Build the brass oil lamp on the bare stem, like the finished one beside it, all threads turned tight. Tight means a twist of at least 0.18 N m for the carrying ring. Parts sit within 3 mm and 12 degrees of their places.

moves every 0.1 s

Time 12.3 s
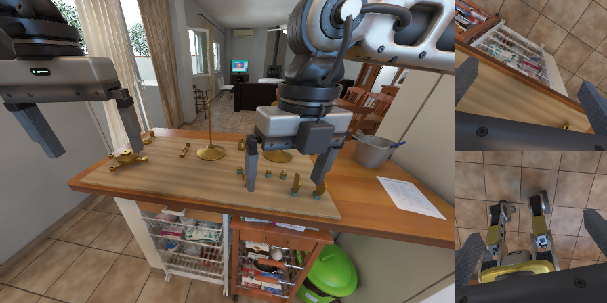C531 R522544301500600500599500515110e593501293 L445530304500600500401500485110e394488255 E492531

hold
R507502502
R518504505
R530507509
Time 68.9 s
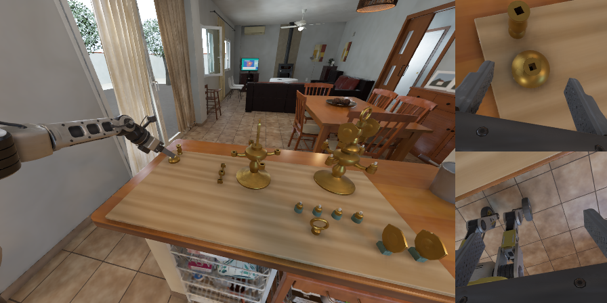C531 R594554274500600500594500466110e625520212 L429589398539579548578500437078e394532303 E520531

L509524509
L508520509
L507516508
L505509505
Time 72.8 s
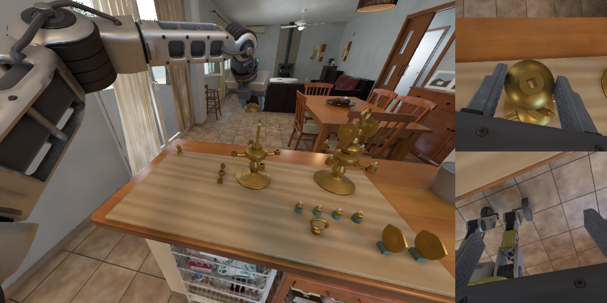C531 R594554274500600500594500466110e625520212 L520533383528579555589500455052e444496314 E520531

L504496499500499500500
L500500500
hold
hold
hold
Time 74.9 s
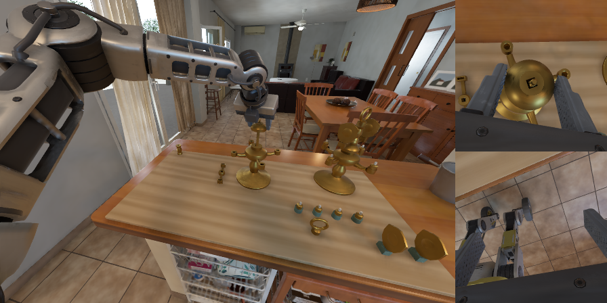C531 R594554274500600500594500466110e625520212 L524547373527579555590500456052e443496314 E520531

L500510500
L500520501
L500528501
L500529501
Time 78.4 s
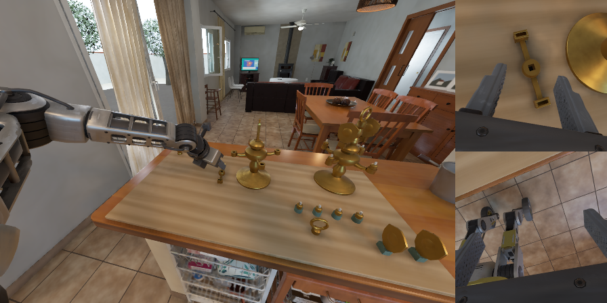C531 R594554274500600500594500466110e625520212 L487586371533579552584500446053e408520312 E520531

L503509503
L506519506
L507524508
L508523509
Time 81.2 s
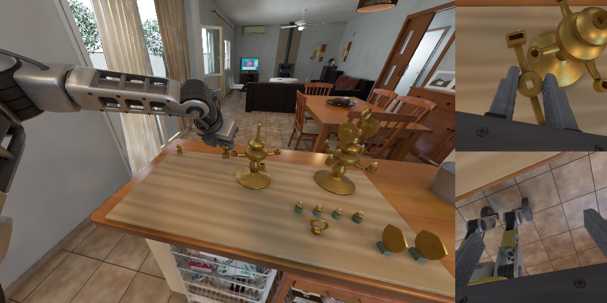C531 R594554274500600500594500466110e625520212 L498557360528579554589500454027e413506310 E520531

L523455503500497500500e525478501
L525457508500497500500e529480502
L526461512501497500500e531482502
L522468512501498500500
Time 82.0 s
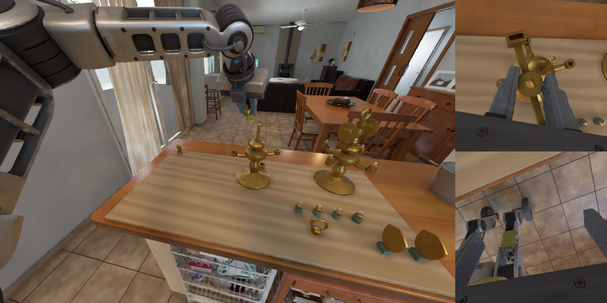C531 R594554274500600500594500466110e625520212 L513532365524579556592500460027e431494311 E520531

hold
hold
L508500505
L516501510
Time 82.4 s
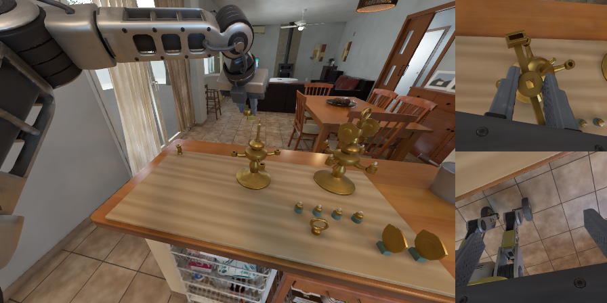C531 R594554274500600500594500466110e625520212 L514532366524579556592500460027e433495312 E520531

L522502514
L524502515
L519506511
L511511506
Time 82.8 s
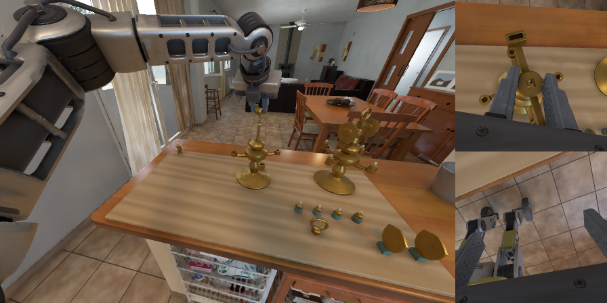C531 R594554274500600500594500466110e625520212 L523534372524579556592500460027e443496314 E520531

L504514503
L500515501
L499517500
L500517500
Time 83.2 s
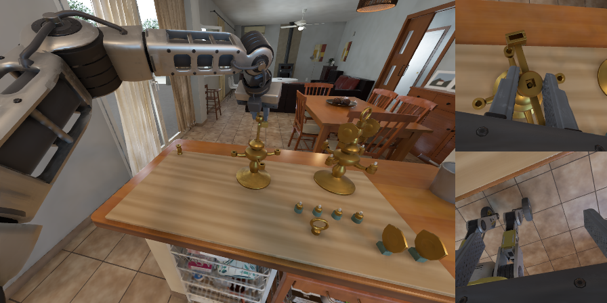C531 R594554274500600500594500466110e625520212 L524540373524579556592500460027e444499316 E520531

L500516500
L500515500
L500510500
hold
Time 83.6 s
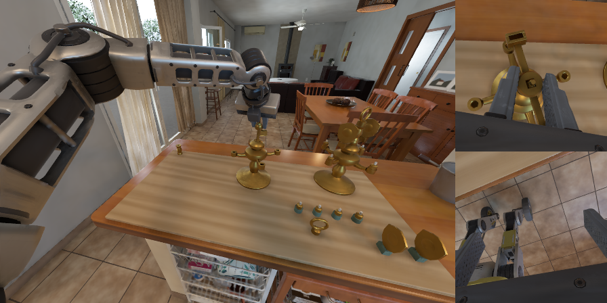C531 R594554274500600500594500466110e625520212 L524547373524579556592500460027e443501317 E520531

hold
hold
L500511500e499501500
L500522500e499505502
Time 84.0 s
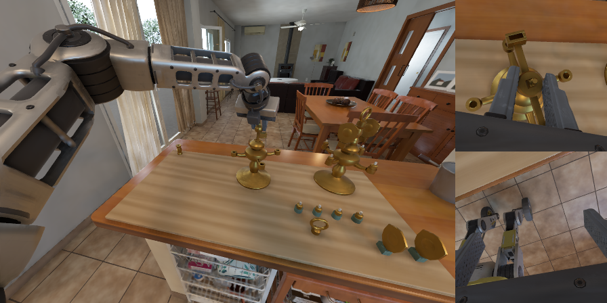C531 R594554274500600500594500466110e625520212 L524550373524579556592500460027e443501317 E520531

L500525501e500508504
L500521501e499507503
L500512500
L500504500500500500500
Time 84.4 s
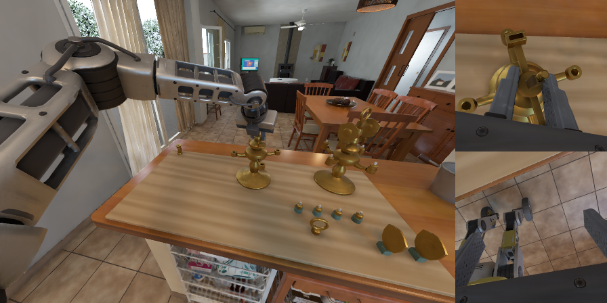C531 R594554274500600500594500466110e625520212 L524557373524579556592500460027e443504318 E520531

hold
hold
L500500500500500500525
hold
hold
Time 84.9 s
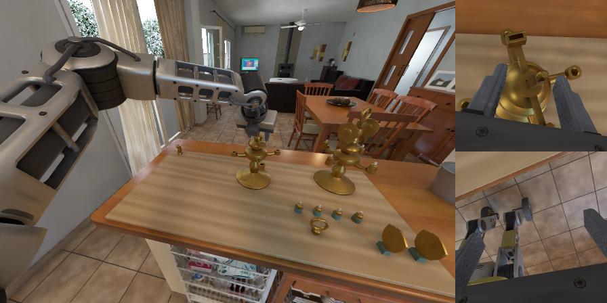C531 R594554274500600500594500466110e625520212 L524557373525579556592500460052e443504318 E520531

hold
L498494496
L494484489
L486476485501500500500
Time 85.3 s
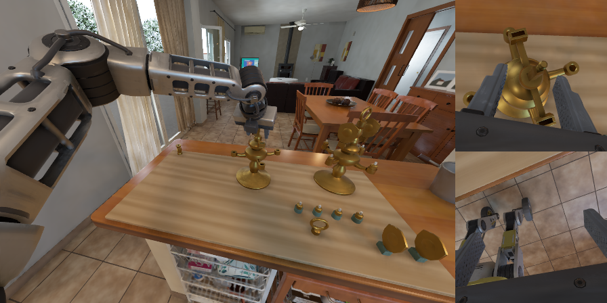C531 R594554274500600500594500466110e625520211 L523554371525579556592500460052e441502317 E520531

L476475485501500499500
L466486495502500499500
L459503510502500499500
L456516520502500499500e462513495
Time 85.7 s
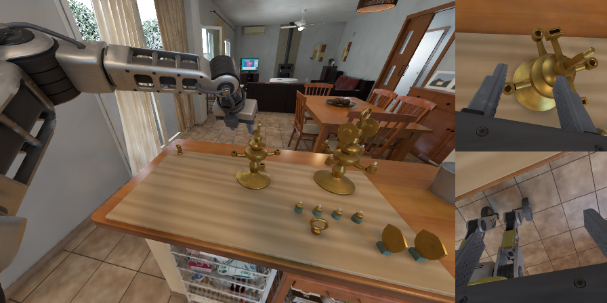C531 R594554274500600500594500466110e625520212 L507549370526577559592500460052e427501314 E520531

L456521524503500499500
L456520524504500499500
L456520523503500499500
L456521523503500498500
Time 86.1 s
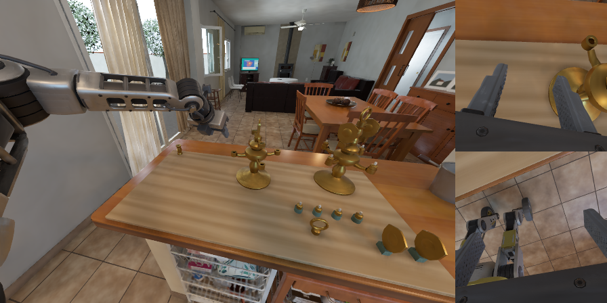C531 R594554274500600500594500466110e625520212 L490557379527574562592500460052e411509311 E520531

L456521524503500498500e473518489
L456520524503500499500e477515489
L456519524504500499500e480516490
L456520524504499499500
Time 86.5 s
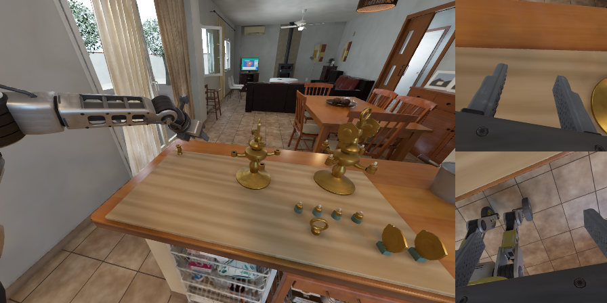C531 R594554274500600500594500466110e625520212 L468567391529569566592500460052e401517306 E520531

L456521524503499499500
L456520523503500498500
L456520523503500498500
L456520523503500499500
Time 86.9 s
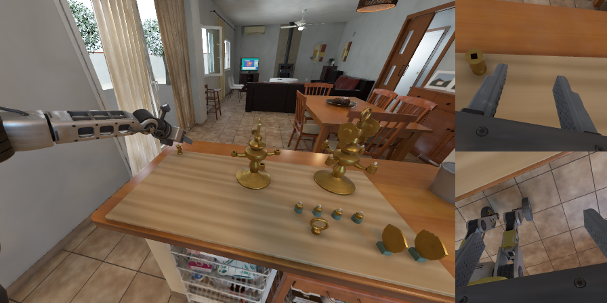C531 R594554274500600500594500466110e625520212 L448576401531565569592499460052e395524303 E520531

L457520523504500499500
L461517521504500499500
L468513517
L480509511501500500500
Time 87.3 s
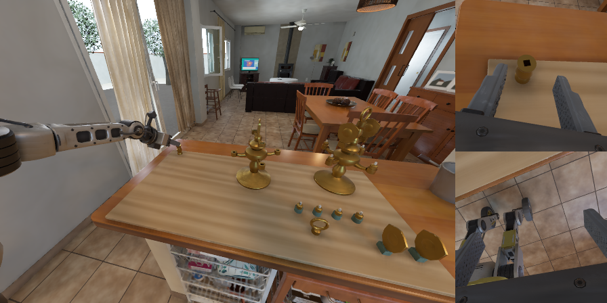C531 R594554274500600500594500466110e625520212 L432583409531562572592500460052e394530303 E520531

L493504505501500500500
L499500501
hold
hold
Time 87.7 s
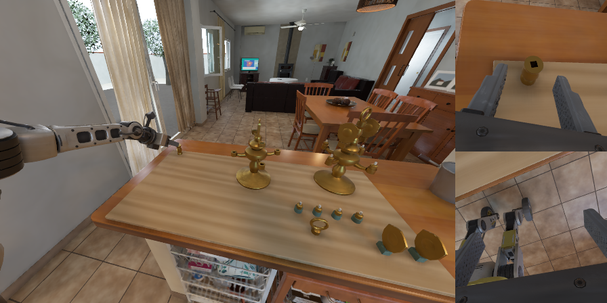C531 R594554274500600500594500466110e625520212 L431584410531561572592500460052e395531303 E520531

L503508503
L505515507
L506520509
L507521510
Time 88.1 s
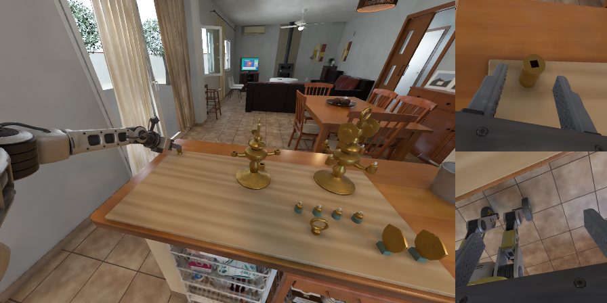C531 R594554274500600500594500466110e625520212 L434590413531562572592500460052e398534306 E520531

L507518512
L506516513
L505513512
L504510510
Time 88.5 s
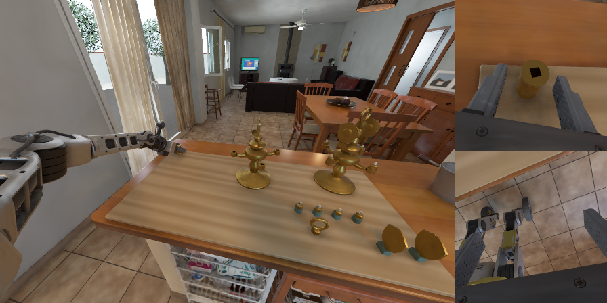C531 R594554274500600500594500466110e625520212 L436597418531562572592500460052e404539311 E520531

L503505505
hold
hold
L499500500500500500460
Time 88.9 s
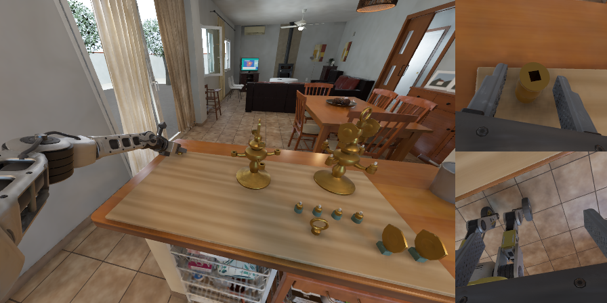C531 R594554274500600500594500466110e625520212 L437598419531561572592500460052e406541312 E520531

L499500500500500500460
L500500500500500500460
L500500500500500500490
L500500500500500500490
L500500500500500500490
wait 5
L502488500
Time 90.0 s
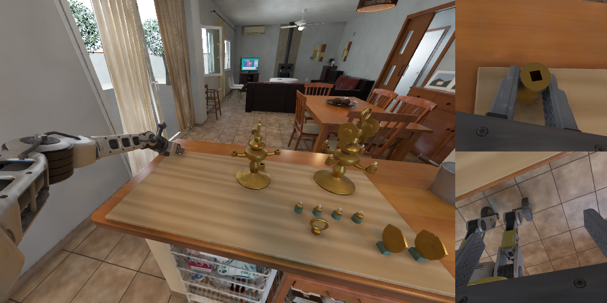C531 R594554274500600500594500466110e625520212 L437598419531562572592500460026e406541312 E520531

L505475498
L513467491
L522466484500499500500
L528466479
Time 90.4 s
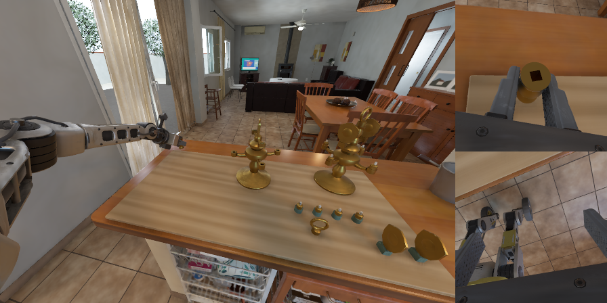C531 R594554274500600500594500466110e625520212 L442585415531562573592501461026e403530310 E520531

L532467477500498499500e493477493
L533467477e494484493
L533467477500498500500
L534467477
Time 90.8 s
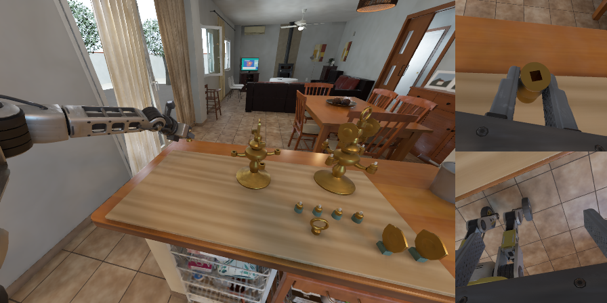C531 R594554274500600500594500466110e625520212 L456571405529561573593500463026e400521307 E520531

L534467477500499500500
L534467477500499499500
L534467476500498499500
L534467477e511480502
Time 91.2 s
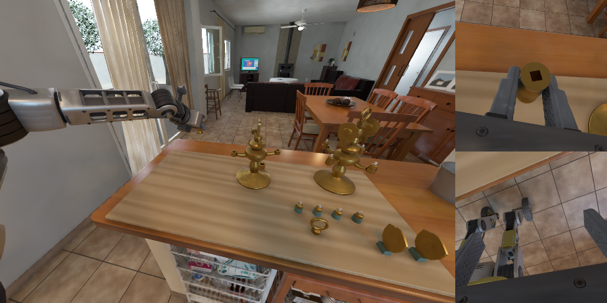C531 R594554274500600500594500466110e625520212 L471556395528561574594500465026e402516307 E520531

L534467477499499500500
L533467476499499500500
L533467476500499500500
L533468477500499500500
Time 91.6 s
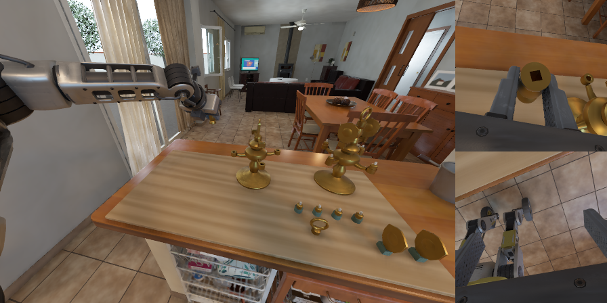C531 R594554274500600500594500466110e625520212 L486541384526561574594500467026e409507308 E520531

L532470478500499500500
L527474482500499500500
L519480487500499500500e516484499
L510490493
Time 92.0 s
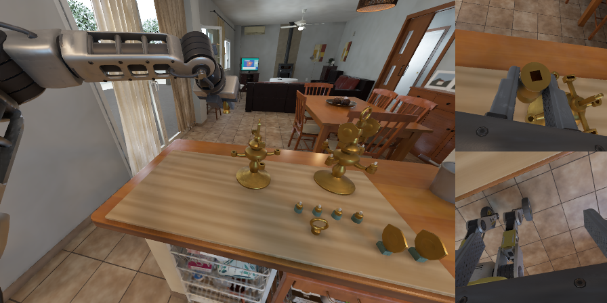C531 R594554274500600500594500466110e625520212 L498530376525562575595500468026e417499309 E520531

hold
L500500500
hold
L502500500
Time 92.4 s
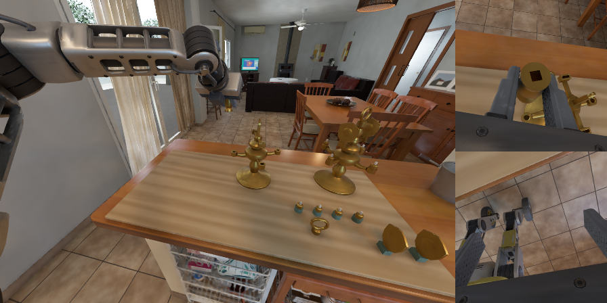C531 R594554274500600500594500466110e625520212 L499529376525562575595500468026e418498309 E520531

L511500499
L522500498
L531501498
L536501497
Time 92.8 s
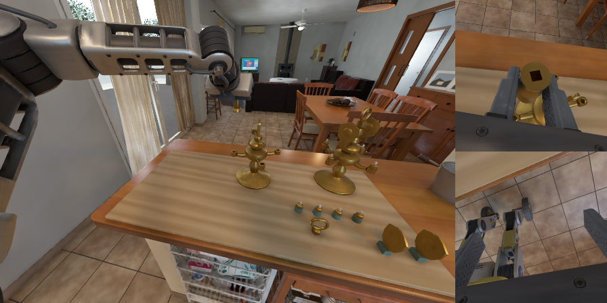C531 R594554274500600500594500466110e625520212 L507530375525562575595500468026e425497311 E520531

L538501496
L536501496e534494504
L528506497e526496502
L517511498
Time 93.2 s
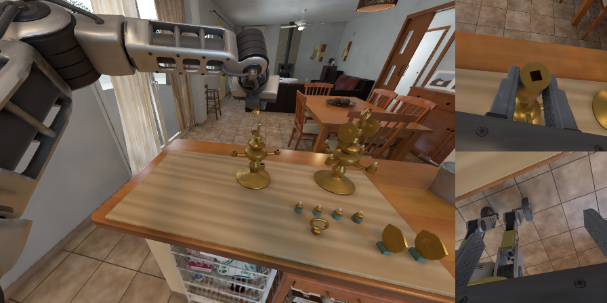C531 R594554274500600500594500466110e625520212 L522531374525562575595500468026e439495313 E520531

L507514500
L502516500
L500517500
L500516500
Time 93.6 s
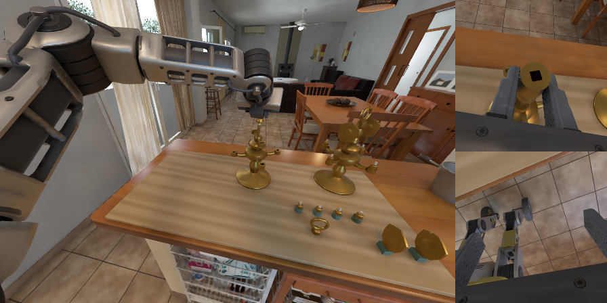C531 R594554274500600500594500466110e625520212 L524538374525562575595500468026e441498315 E520531

L500516500
L500517500
L500516500
L499516500
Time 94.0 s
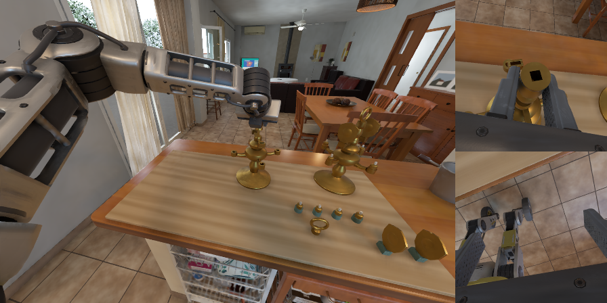C531 R594554274500600500594500466110e625520212 L524545374525562575595500468026e441500316 E520531

L499515500
L500512500
L500507500
hold
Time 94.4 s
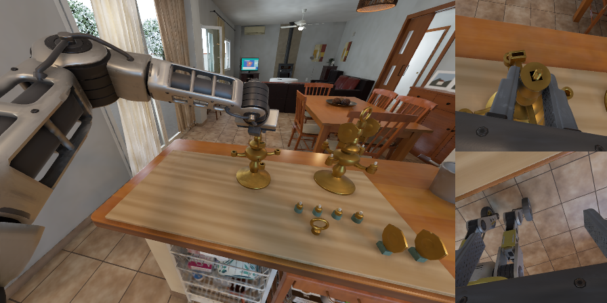C531 R594554274500600500594500466110e625520212 L524551374525562575595500468026e441503317 E520531

L500500500
hold
L500500500500500500526
hold
hold
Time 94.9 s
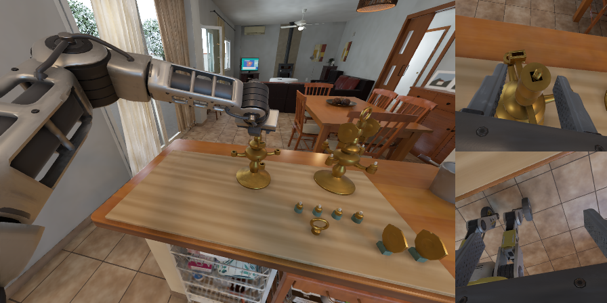C531 R594554274500600500594500466110e625520212 L524551374525562575595500468052e441503318 E520531

hold
L500499499
L497493492e496492496
L494486483
L491480475
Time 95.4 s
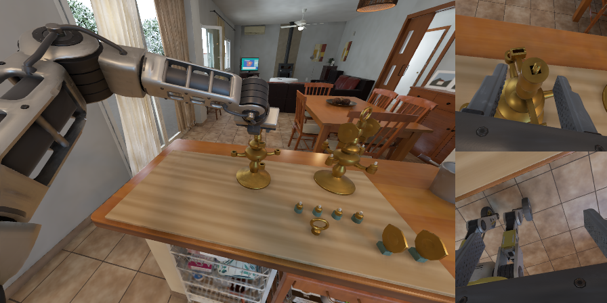C531 R594554274500600500594500466110e625520212 L523548370525561575595500468052e440500316 E520531

L489478471
L486483468
L482490467e481488489
L483495471
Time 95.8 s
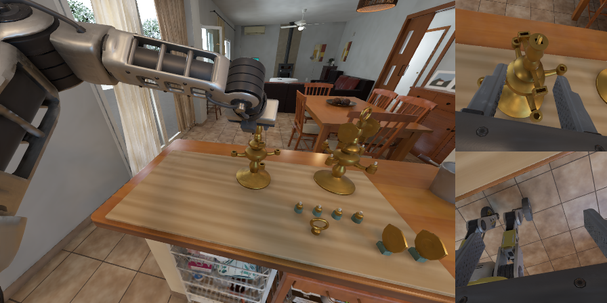C531 R594554274500600500594500466110e625520212 L517540356525561575595500468052e432495312 E520531

L486499478
L493501489
L498500497
L500500500
